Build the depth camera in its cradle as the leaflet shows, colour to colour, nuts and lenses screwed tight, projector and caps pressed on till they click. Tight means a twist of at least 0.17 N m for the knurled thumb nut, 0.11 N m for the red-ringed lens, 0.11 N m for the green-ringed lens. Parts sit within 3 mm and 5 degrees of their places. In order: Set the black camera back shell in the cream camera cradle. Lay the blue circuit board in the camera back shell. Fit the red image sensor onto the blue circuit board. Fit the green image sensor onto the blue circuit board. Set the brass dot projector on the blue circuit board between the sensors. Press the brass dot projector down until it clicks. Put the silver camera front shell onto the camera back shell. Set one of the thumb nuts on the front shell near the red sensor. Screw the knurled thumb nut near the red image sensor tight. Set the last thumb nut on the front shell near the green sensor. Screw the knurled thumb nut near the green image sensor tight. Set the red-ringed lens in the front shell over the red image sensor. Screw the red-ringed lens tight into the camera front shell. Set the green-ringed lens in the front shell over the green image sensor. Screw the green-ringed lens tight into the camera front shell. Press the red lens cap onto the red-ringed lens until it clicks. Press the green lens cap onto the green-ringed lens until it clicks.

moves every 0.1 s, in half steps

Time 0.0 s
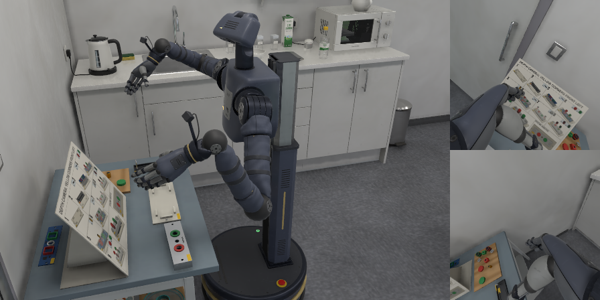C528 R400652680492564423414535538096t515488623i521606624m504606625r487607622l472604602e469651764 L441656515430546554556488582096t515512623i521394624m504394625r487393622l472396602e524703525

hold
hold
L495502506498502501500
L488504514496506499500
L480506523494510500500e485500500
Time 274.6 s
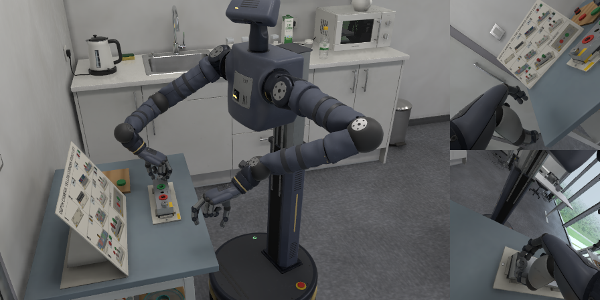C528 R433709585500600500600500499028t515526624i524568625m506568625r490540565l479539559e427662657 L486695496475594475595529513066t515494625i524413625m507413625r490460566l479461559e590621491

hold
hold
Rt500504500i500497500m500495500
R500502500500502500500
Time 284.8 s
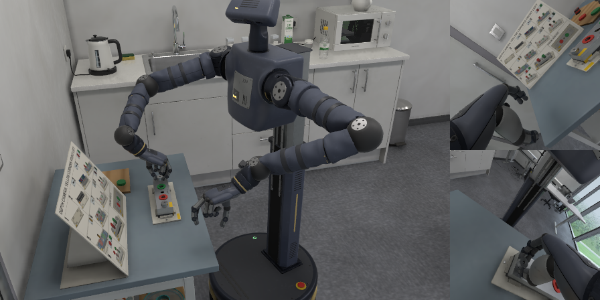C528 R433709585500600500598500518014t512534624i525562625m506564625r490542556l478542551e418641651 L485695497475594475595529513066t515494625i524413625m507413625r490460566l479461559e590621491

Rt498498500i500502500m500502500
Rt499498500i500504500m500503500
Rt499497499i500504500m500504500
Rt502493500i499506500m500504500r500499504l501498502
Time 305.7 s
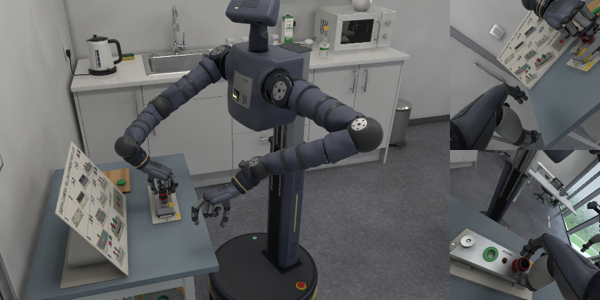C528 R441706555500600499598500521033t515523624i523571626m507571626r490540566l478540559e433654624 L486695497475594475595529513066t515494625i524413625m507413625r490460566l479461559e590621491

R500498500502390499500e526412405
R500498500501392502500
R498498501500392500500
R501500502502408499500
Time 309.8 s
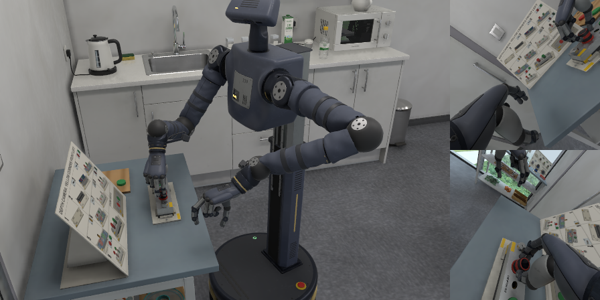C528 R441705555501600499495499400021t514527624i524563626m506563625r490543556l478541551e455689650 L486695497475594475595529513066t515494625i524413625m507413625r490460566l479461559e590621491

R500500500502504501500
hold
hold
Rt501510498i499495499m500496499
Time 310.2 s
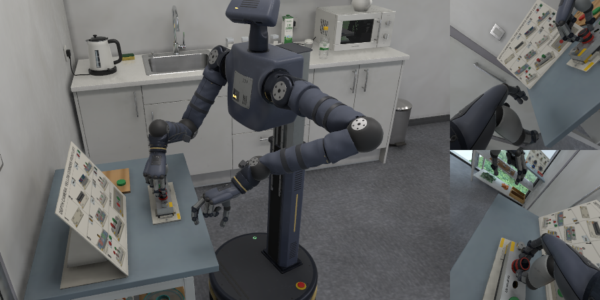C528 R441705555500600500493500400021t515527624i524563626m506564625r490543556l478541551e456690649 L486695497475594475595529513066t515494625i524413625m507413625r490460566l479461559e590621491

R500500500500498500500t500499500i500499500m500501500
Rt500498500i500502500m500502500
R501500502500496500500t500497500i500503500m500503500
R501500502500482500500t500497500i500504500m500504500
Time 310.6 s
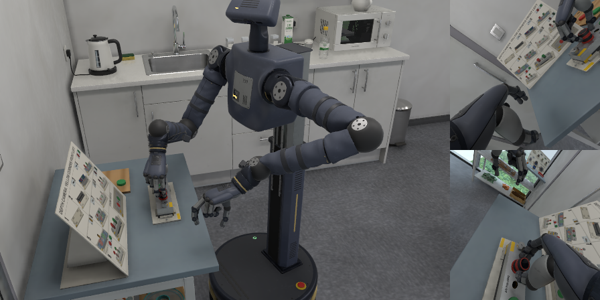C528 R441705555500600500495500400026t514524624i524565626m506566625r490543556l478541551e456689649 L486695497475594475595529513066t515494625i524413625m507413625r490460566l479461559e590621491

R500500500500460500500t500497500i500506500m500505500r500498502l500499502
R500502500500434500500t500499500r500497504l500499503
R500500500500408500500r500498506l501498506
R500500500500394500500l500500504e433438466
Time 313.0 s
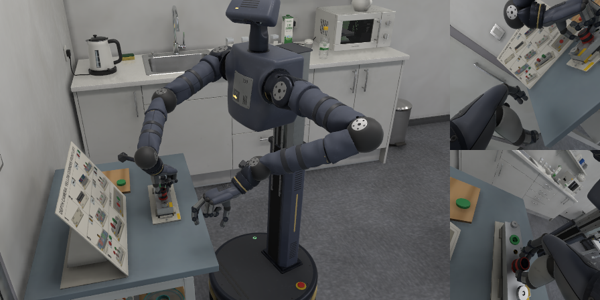C528 R441705555499600500534500594024t515526625i524565626m506565626r490540566l479540559e442639605 L486695497475594475595529513066t515494625i524413625m507413625r490460566l479461559e590621491

R500500500499516498500t500506499i500496499m500498499
R500500500499536498500t501515497i499493499m500497498r500500498l500500498
R500500500500558500500t502518495i499492498m500495497r500500497
R500502500500580500500m500494497l500500497
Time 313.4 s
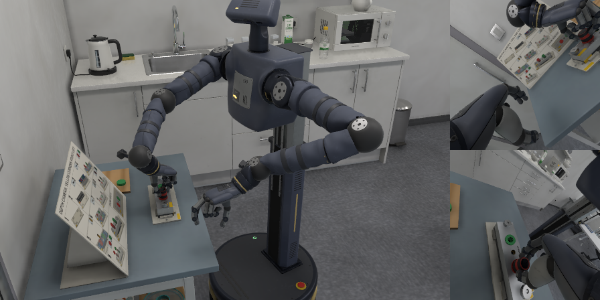C528 R441705555500600500557500582022t514527625i524564626m506564625r490540564l479540558e440641607 L486695496475594475595529513066t515494625i524413625m507413625r490460566l479461559e590621491

R500502500500596500500i499491498r500500497
R501500502500604500500t503517495i498490497m500492497r500500497l501501498
R501500502500606500500t503519495i498489497m500491497l501501498
R500500500498606499500t503522493i498488496r500500497l500501498
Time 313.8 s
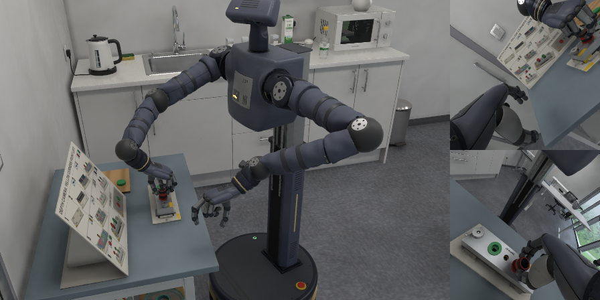C528 R441706555499600501597500522021t514527624i524563626m506564625r490540561l479540555e431645621 L486695497475594475595529513066t515494625i524413625m507413625r490460566l479461559e590621491

R500500500498606501500l500500498
R500500500498606501500m499491496r500501497l500500498
R500500500498606501500l500501498
R500500500498600499500
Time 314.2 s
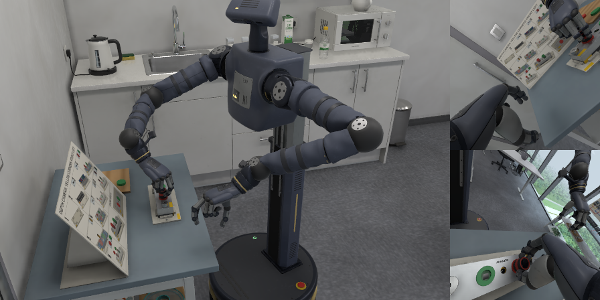C528 R441706555499600501585501447021t514528624i525563626m506564625r490541558l479541552e423650642 L486695497475594475595529513066t515494625i524413625m507413625r490460566l479461559e590621491

R500500500498594499500t504521494r500501498l500501498
R500500500498572499500i498489497
R500500500500544500500t505520494m500492497r499501499
R502500499500526500500t505521494r499501499e502508514
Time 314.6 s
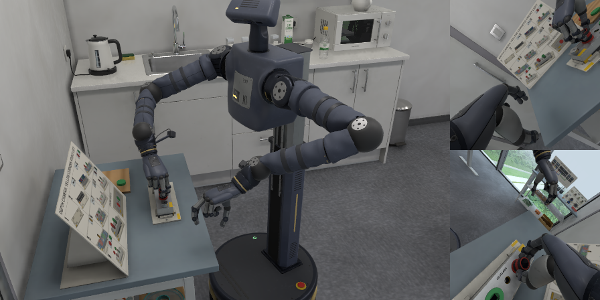C528 R441706555500600500546500411021t514528624i525563626m506564625r490542556l478542551e421649653 L486695497475594475595529513066t515494625i524413625m507413625r490460566l479461559e590621491

R502500499500522500500t504516496i498491497m500494498
R500500500500522500500e507520510
R500500500500522500500t504517495r500501500
R505498496500520500500t504516496e519542507
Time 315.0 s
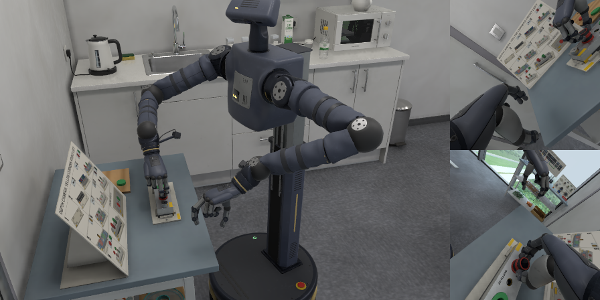C528 R441706555500600500531500405021t515527624i524563626m506564625r490543556l478542550e422652656 L486695497475594475595529513066t515494625i524413625m507413625r490460566l479461559e590621491

R507498496500518500500e556600504
R502498499500520500500t504519495e579626499
R500500500501524502500t504522493i498491497m500494497e589614490
R501500498501534502500t504523493i498489497m500492497e617616473
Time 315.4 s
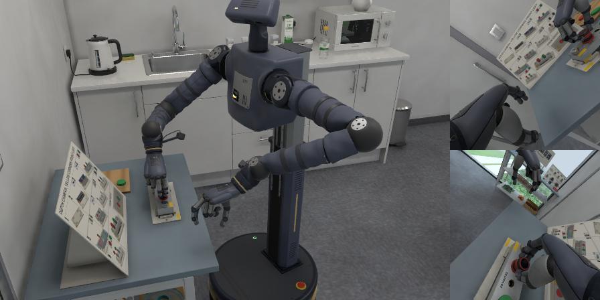C528 R441706555500600500516500401021t516527625i524563625m506563625r490543556l478542550e436674655 L485695497475594475595529513066t515494625i524413625m507413625r490460566l479461559e590621491

R499500498500544500500e644614457
R498500501500536500500e610574463
hold
R500502500t503521494m500493497
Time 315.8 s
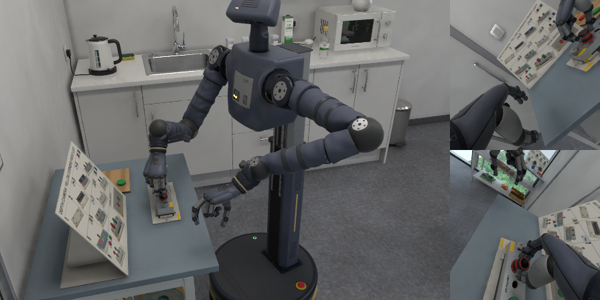C528 R441705555500600500493500400021t516527625i524563626m506563625r490543556l478542550e456690649 L486695496475594475595529513066t515494625i524413625m507413625r490460566l479461559e590621491

hold
Rt503519495i498490497
Rt501508498i499496499m500497499
R500500500500498500500t500499500i500501500m500501500
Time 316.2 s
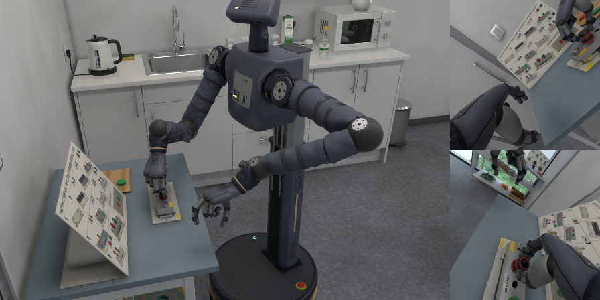C528 R441705555500600500493500400021t516527625i524563626m506563625r490543556l478542550e456690649 L486695497475594475595529513066t515494625i524413625m507413625r490460566l479461559e590621491

R500500500500496500500t500498500i500502500m500502500
R500502500500494500500t500497500i500503500m500503500
R500500500500478500500t500496500i500504500m500504500
R500500500500456500500t500496500i500506500m500505500r500498504l500499503
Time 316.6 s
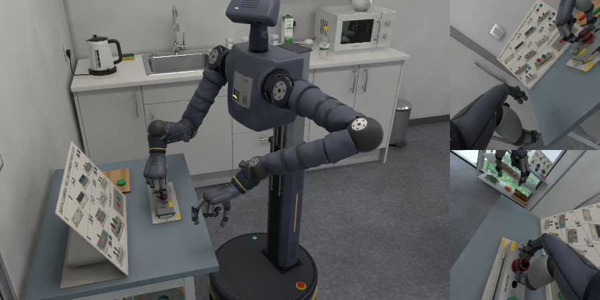C528 R441706555500600500501500400028t516523625i524567626m506567626r490543556l478542550e455689649 L486695497475594475595529513066t515494625i524413625m507413625r490460566l479461559e590621491

R500500500500428500500t500499500m500504500r500499503
R502500499500406500500i499502500r500498507l501498506
R500498500500394500500r500500504l500499503e432436462
R501498502501390498500t499501500r500500504l501498503
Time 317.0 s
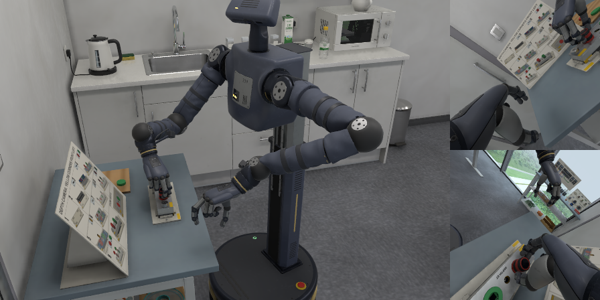C528 R441706555499600500561501420034t516522625i524571626m506570626r490541562l478540556e444679644 L486695497475594475595529513066t515494625i524413625m507413625r490460566l479461559e590621491

R499498502501390498500r500500502l501499503e449420434
R502498499499388498500r500500502e452404425
R500498500500390500500r500500502e461392418
R500498500500390500500r500499501l500500501e483396409
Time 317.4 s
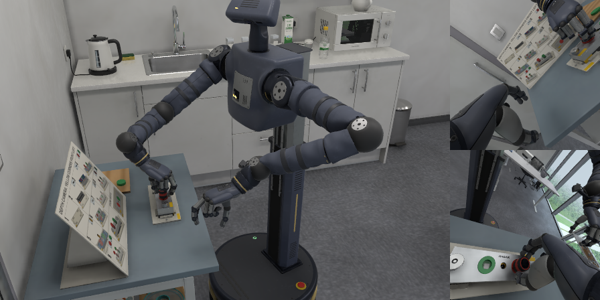C528 R441706555500600500600500490033t515523625i523571626m506570626r490541565l479539559e434660629 L486695497475594475595529513066t515494625i524413625m507413625r490460566l479461559e590621491

R498498501500390500500r500499501e505402405
R500500500500390500500r500499501e524412407
R498498501500392500500
R499498502500392500500
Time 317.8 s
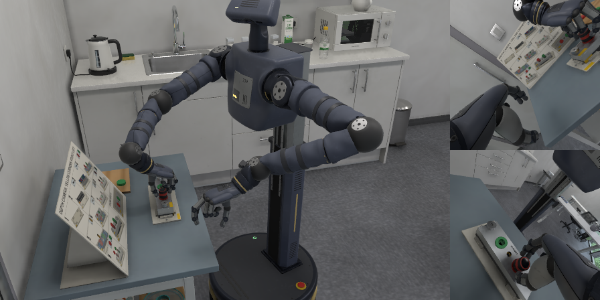C528 R441706555500600499576501565033t515523625i523571626m506570626r490540566l479539559e438642610 L486695496475594475595529513066t515494625i524413625m507413625r490460566l479461559e590621491

R501500502502408499500
R500500500502430501500
R500500500500458500500
R500500500500484500500
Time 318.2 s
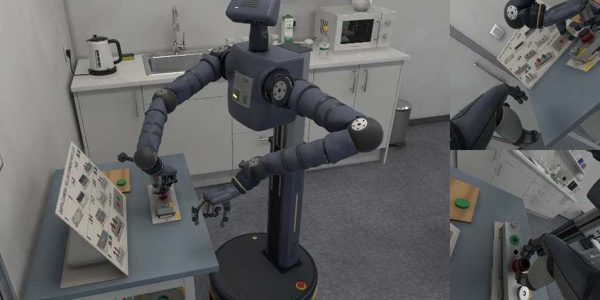C528 R441706555500600500532500595033t515523625i523571626m506570626r490540566l479539559e442640605 L486695496475594475595529513066t515494625i524413625m507413625r490460566l479461559e590621491

hold
hold
Rt500504500i500495500m500497500
R502500499500502500500t500506500i500493500m500494500
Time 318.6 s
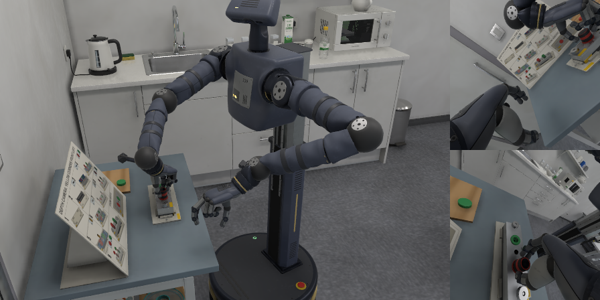C528 R441706555500600500531500595029t515525625i523568626m506569626r490540566l479539559e442640604 L486695497475594475595529513066t515494625i524413625m507413625r490460566l479461559e590621491

R502500499500504500500t500506500i500492500
R501500502500506500500t500501500i500492500m500494500
R501500502500510500500t500505499i500496499m500498499
R500500500500516500500t501513496i499494497m500495497r500500498l500501499
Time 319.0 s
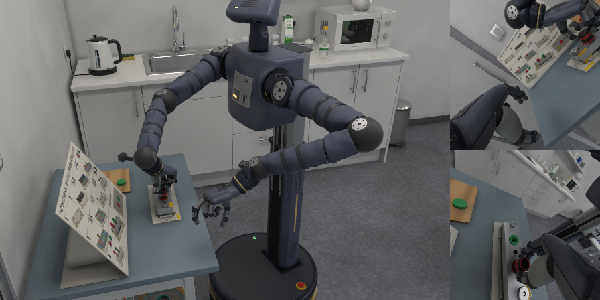C528 R441706555500600500537500593024t515526625i524564626m506565626r490540566l479539559e442640605 L486695497475594475595529513066t515494625i524413625m507413625r490460566l479461559e590621491

R499500498500534500500t502522493i499491496m500493496r500500497l501500497
R500500500498556501500t503522493i498490496m499491496
R501500502498580501500i498489497r500500497l501501497
R501500502500598500500r500500497l501500497
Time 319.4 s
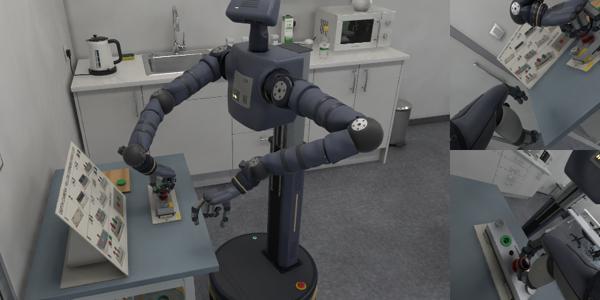C528 R441706555499600500575500566021t514528624i524564626m506565625r490540562l479540556e439642609 L486695496475594475595529513066t515494625i524413625m507413625r490460566l479461559e590621491

R500500500499604498500m500491497l500500498
R500500500498606499500r500500497l500500498
R500500500498606501500e446522600
R500500500500606500500i498488496r500501497l500501498
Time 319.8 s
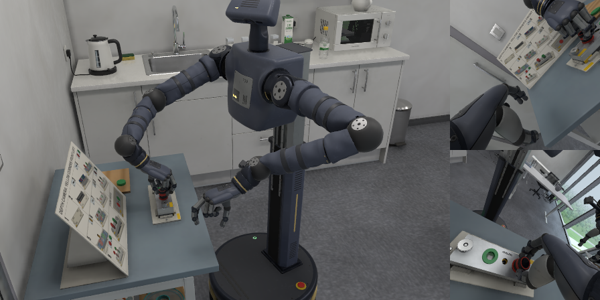C528 R441706555499600500600501493021t515528624i524564626m506565625r490540559l479540553e428647626 L486695497475594475595529513066t515494625i524413625m507413625r490460566l479461559e590621491

R499500498500606500500
R499500498500606500500
R499500498498602501500r500501499l500501499
R499500498498594499500
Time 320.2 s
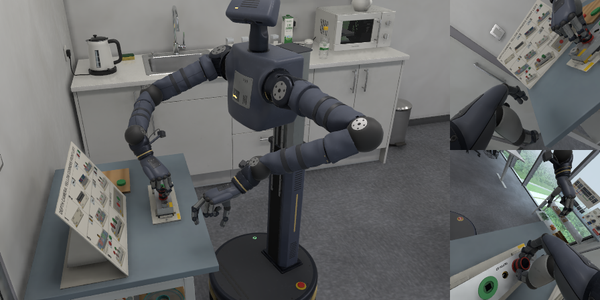C528 R441706555499600501567501426021t515528624i524564626m506565625r490541557l478541552e422649647 L486695497475594475595529513066t515494625i524413625m507413625r490460566l479461559e590621491

R500498500498572499500
R499498498498544499500r499501499l500501499
R501498498500526500500e502508514
R501498498500522500500
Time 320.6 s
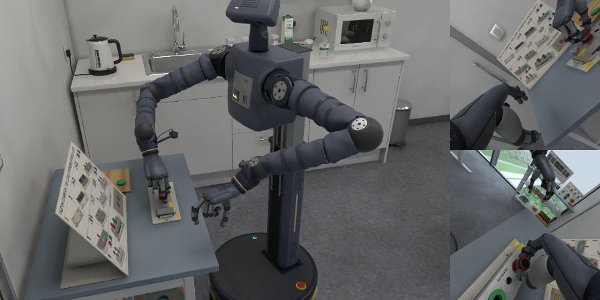C528 R441706555500600500541500409021t515528624i524563625m506564625r490542556l478542551e421650654 L486695497475594475595529513066t515494625i524413625m507413625r490460566l479461559e590621491

R499498498500522500500e507520510
R499498498500522500500
R505498494500520500500e519542507
R505496494498520501500e554600505
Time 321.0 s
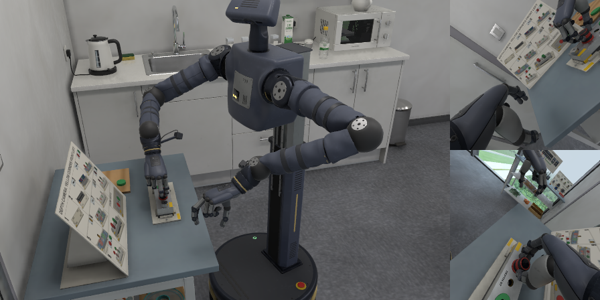C528 R441706555500600500526500403021t515527624i524562625m506564625r490542556l478542551e423655656 L486695497475594475595529513066t515494625i524413625m507413625r490460566l479461559e590621491

R501498498500522500500e579626499
R500500500500524500500e588614488
R501498498501534502500e617616471
R501498498501544502500e645614454
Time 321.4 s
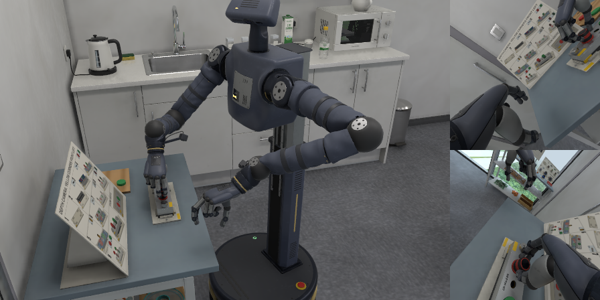C528 R441706555500600499504499400021t514527624i524562625m506564625r490542556l478542551e442681654 L486695497475594475595529513066t515494625i524413625m507413625r490460566l479461559e590621491

R501500502502534499500e611572460
R501500502502514499500
Rt505522493i498490497r500501499
hold
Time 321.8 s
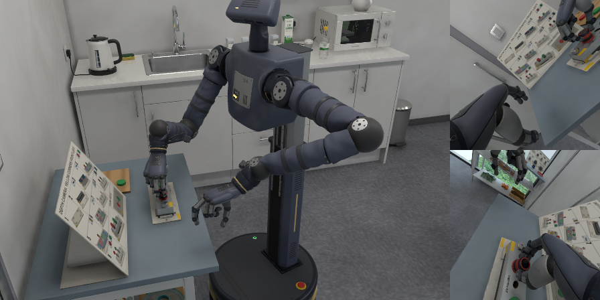C528 R441706555500600500493500400021t515527624i524563625m506564625r490543556l478542551e457690649 L486695496475594475595529513066t515494625i524413625m507413625r490460566l479461559e590621491

Rt504519495i498491498m500494498
Rt500508498i499496499m500497499
R500500500500498500500t499499500i500500499m500501500r500499501
R500500500t499498500i500501500m500502500
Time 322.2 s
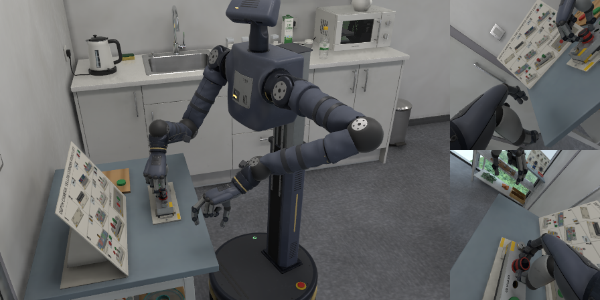C528 R441706555500600500494500400024t515526624i524564626m506565625r490542556l478542551e456690649 L486695496475594475595529513066t515494625i524413625m507413625r490460566l479461559e590621491

R500500500500494500500t499497500i500503500m500503500
R500500500500478500500t499496500i500503500m500504500
R500500500500456500500i500505500m500504500r500499502l500499503
R500500500500428500500t500499500r500499506
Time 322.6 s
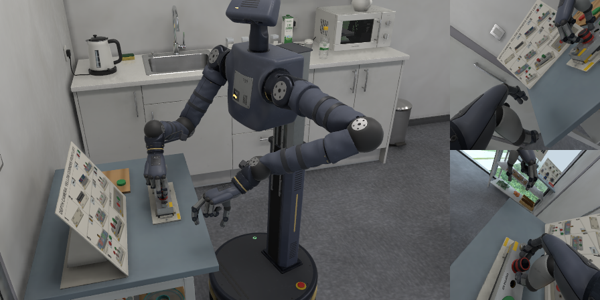C528 R441706555500600500517500402032t515522624i524569626m506569625r490541558l478541552e453688649 L486695497475594475595529513066t515494625i524413625m507413625r490460566l479461559e590621491

R500500500500404500500l501498506
R501500502500394500500i499501500l500499503e432436462
R501500502501390498500r500500502l500500503
R498500501501390498500r500500502l500500502e448420432
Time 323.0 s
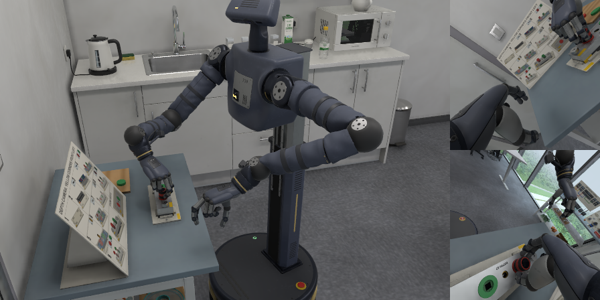C528 R441706555500600500582500443033t515523624i524570626m506570625r490541563l478540557e441675641 L486695497475594475595529513066t515494625i524413625m507413625r490460566l479461559e590621491

R504498499499390498500r500500502e452406425
R501498502500390500500r500500502e461394420
R499498502500390500500r500500502l501500501e483398409
R498498501500390500500e505404407
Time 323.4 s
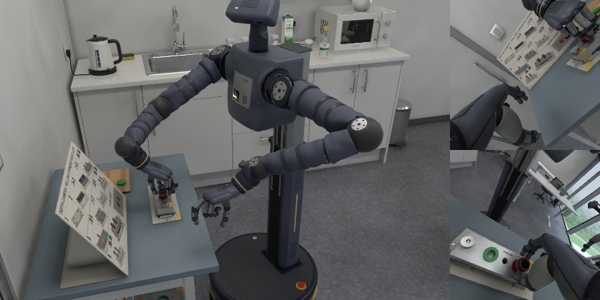C528 R441706555500600500599500511033t515523624i523570626m506570625r490541565l478540558e433655624 L486695497475594475595529513066t515494625i524413625m507413625r490460566l479461559e590621491

R500498500500390500500e522412406
R498498501500390500500l500499501
R498500501502392499500
R500500500502408499500
